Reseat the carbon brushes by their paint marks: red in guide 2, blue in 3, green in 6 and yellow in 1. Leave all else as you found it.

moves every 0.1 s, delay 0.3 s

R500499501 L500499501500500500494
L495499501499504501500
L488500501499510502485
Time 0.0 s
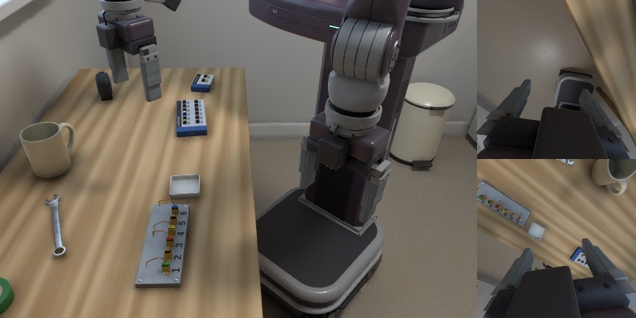C536 R452583415500600501428499569094e482479457 L536602361500600500428500569094e554484391

L477501502499514503500
L467502503499515503482
L458505503499515503500
L451507503498515504481
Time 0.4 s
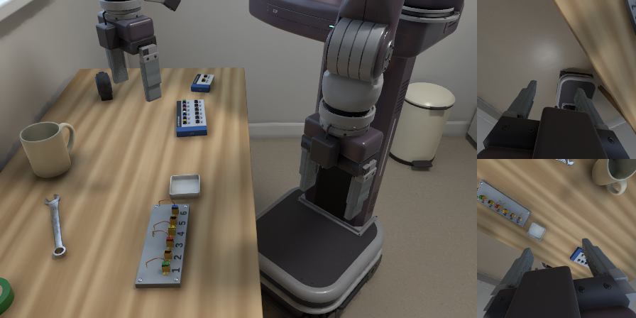C536 R452583415500600501428499569094e482479457 L532602361498600499435499576074e553484391

L448508503498515504500
L447510504499515504481
R501499501 L446511504499515504500
L446512504498515504500
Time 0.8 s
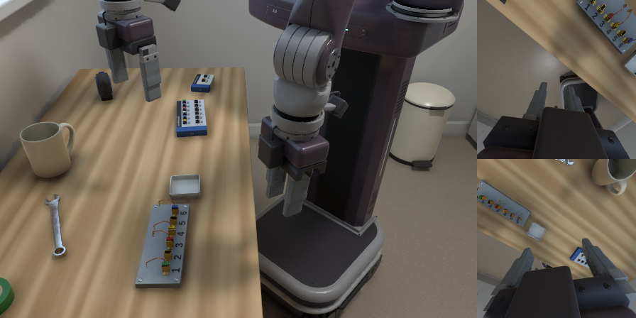C536 R452583415500600501428499569094e482479457 L513605362493600498453499588037e544489393

L447513504498515504500
L449513504499515505500
L454512503499515505500
L462511503498515504500
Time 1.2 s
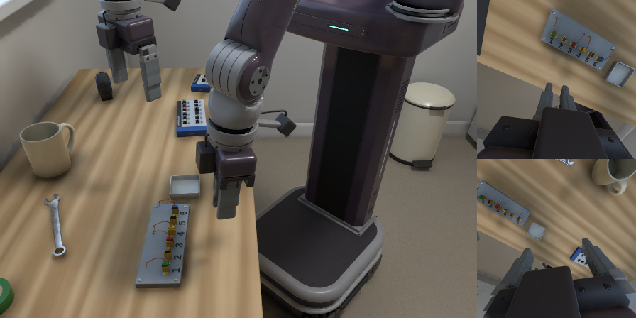C536 R452583415500600501428499569094e482479457 L490610363489599498474499597017e533500395

L472508502498511503500
L481505502
L489502501500501502500
hold
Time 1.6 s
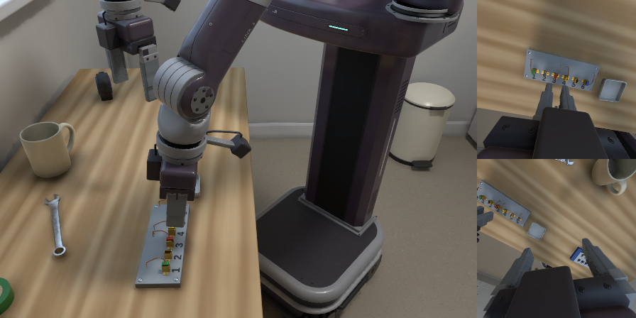C536 R452583415500600501428499569094e482479457 L472616364485599500496500600017e524513397

L500499500
hold
hold
hold
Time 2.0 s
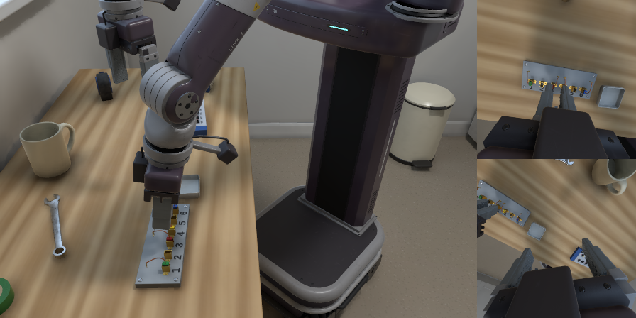C536 R452583415500600501428500569094e482479457 L467617364483599500498500600017e523518397

hold
hold
L501498501
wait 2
L501500500
L501503499
L501506498
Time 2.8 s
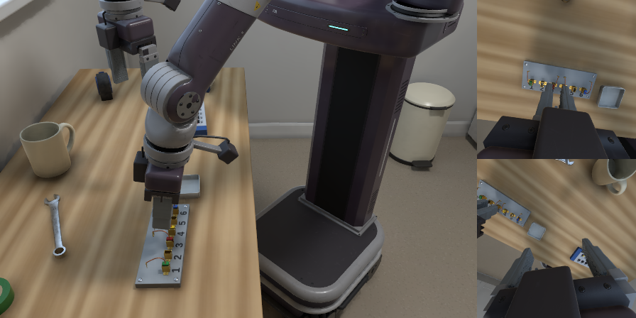C536 R452583415500600501428500569094e482479457 L467617364483598500498500600017e523518397

L500507498
L500507498
L501511499
L501514500
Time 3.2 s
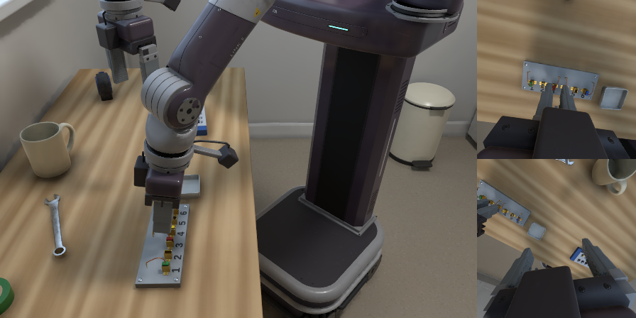C536 R452583415500600501428500569094e482479457 L468619364483598500498500600017e523520397

L501513501
L500508501
L501503501
hold
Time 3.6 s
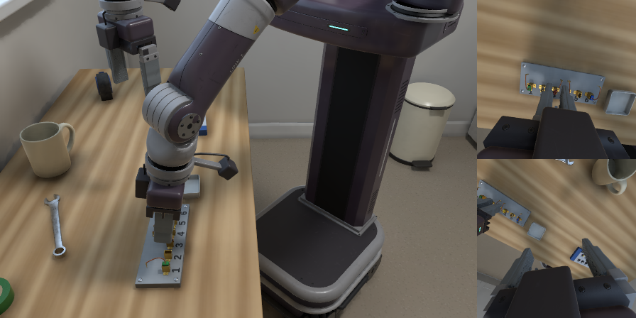C536 R452583415500600501428500569094e482479457 L467624363483599500498500600017e522525396

L501499500
hold
L501499501500500500495
hold
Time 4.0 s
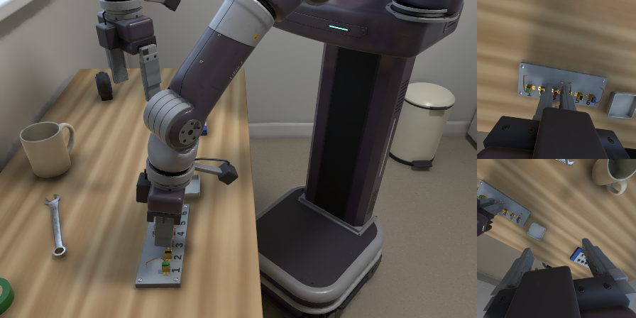C536 R452583415500600501428500569094e482479457 L467626363483598500498500600017e522527396

L501499501499500500496
hold
L501499501500500500497
hold
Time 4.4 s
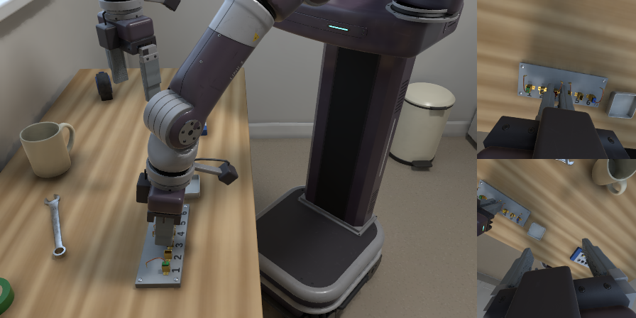C536 R452583415500600501428500569094e482479457 L467626363483598500498500600006e522527396

hold
hold
L501496500
L501494500500500500504
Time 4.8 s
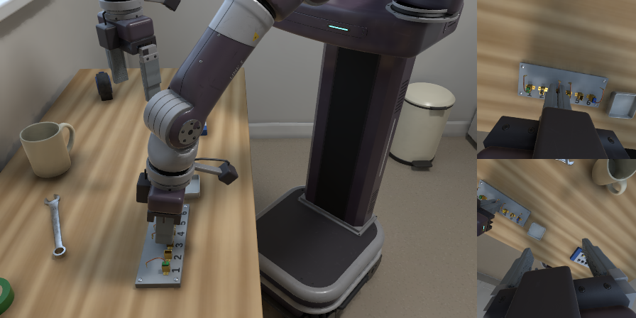C536 R452583415500600501428500569094e482479457 L467626363483598499498500600005e522527396

L501492501
L500491501
L501489501
L501487499
L501487494
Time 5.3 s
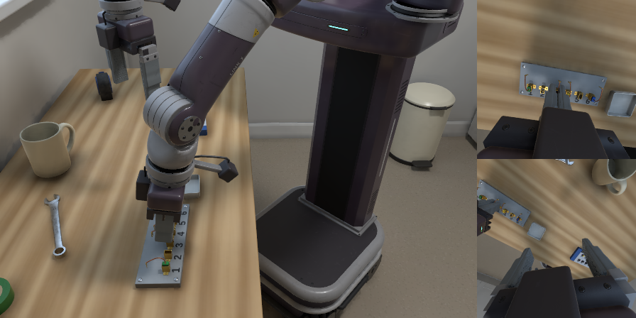C536 R452583415500600501428500569094e482479457 L467624363483598499498500600005e522525396

L501490489
L501494486
L501497486
L501499492
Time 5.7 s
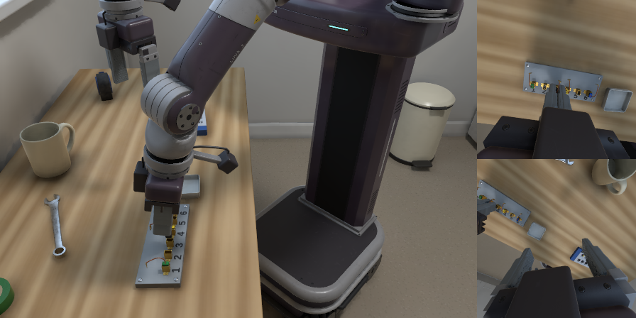C536 R452583415500600501428500569094e482479457 L467619362483598499498500600005e523522396

hold
hold
hold
hold
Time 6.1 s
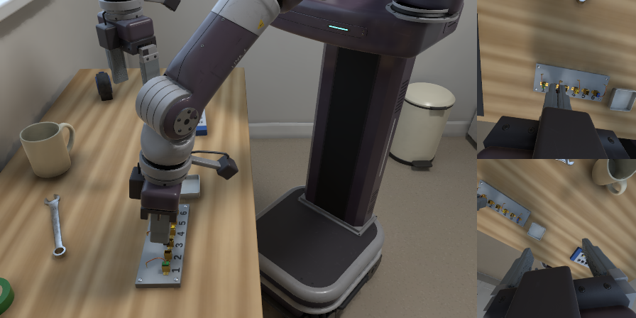C536 R452583415500600501428500569094e482479457 L468618357483599500498500600005e524525394

L501499500
hold
hold
hold
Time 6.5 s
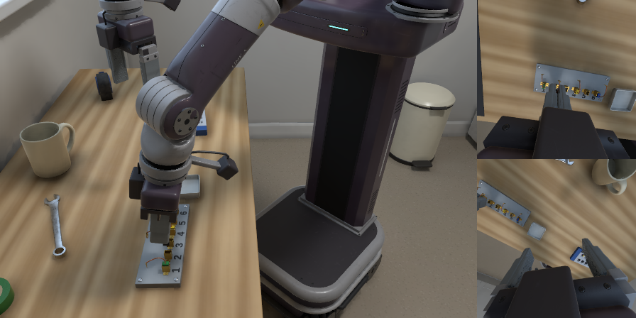C536 R452583415500600501428500569094e482479457 L468618357483599499498500600005e524525394

hold
hold
hold
hold
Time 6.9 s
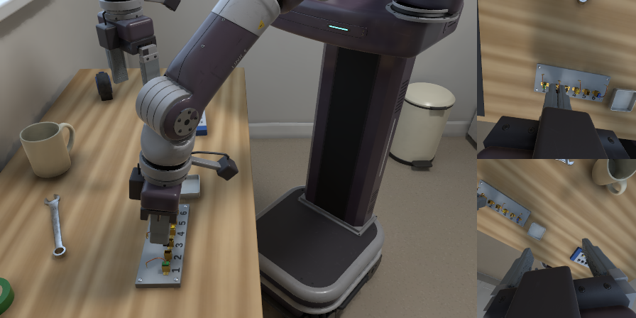C536 R452583415500600501428500569094e482479457 L468618357483599499498500600005e524525394

hold
L501503501
L501507501
L501508501
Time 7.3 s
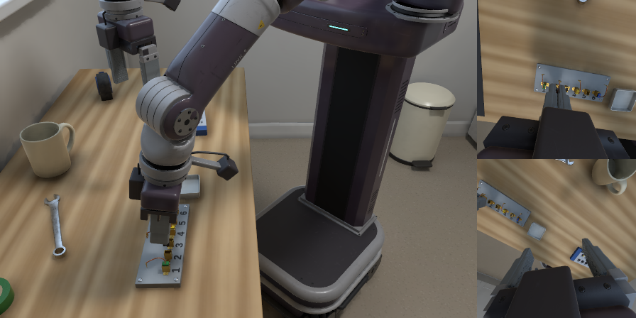C536 R452583415500600501428500569094e482479457 L468618357483599499498500600005e524525394

L500507501
L500505501
L501504501
L501502501
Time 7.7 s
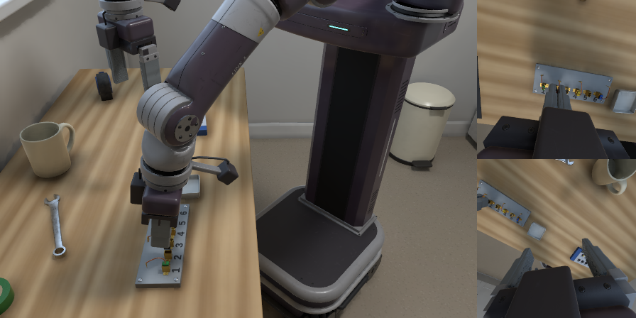C536 R452583415500600501428500569094e482479457 L468621357483599500498500600005e524527394

L501503501
L501504501
L501505501
L501504500
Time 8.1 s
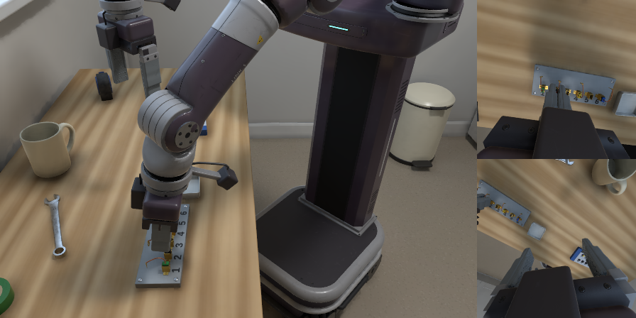C536 R452583415500600501428500569094e482479457 L467623357483599499498500600005e524530394

L501503500
hold
hold
hold
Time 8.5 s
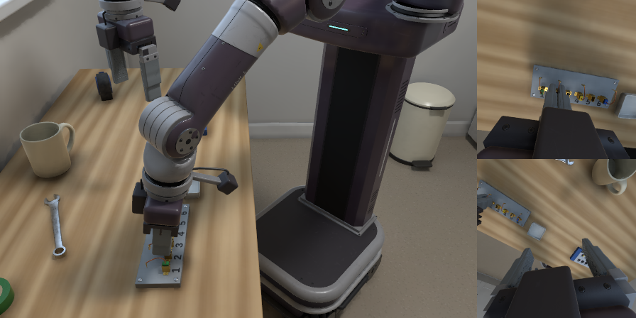C536 R452583415500600501428500569094e482479457 L467625357483599500498500600005e524532394

L501499501500500500510
hold
hold
hold
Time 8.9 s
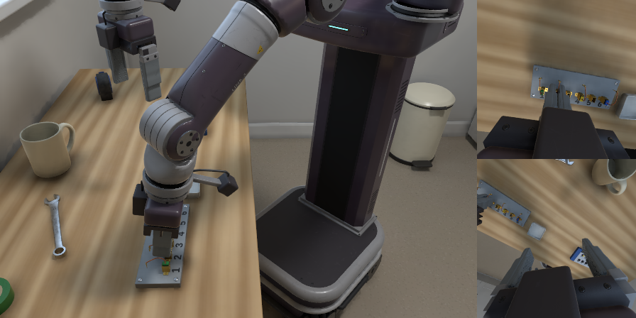C536 R452583415500600501428500569094e482479457 L468626357483599500498500600005e524533394

L501496501
L501493501
L501489501
L501485501
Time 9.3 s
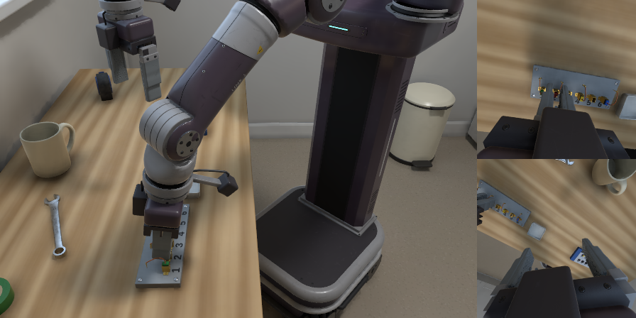C536 R452583415500600501428500569094e482479457 L468626357483599500498500600015e524533394

L501485505
L501488512
L500492523
L500496534
